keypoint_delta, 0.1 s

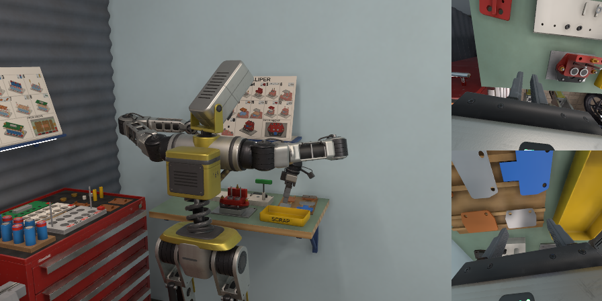R 261 595 1870, -23 97 2, -15 -1 -99, 80. L -140 477 1918, 6 99 10, 87 -1 -50, 17. Base. Camera 651, 0 20 98, 100 1 0

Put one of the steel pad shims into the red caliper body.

R501513504509498509485500514 L458493505499500509496499502 B500500500
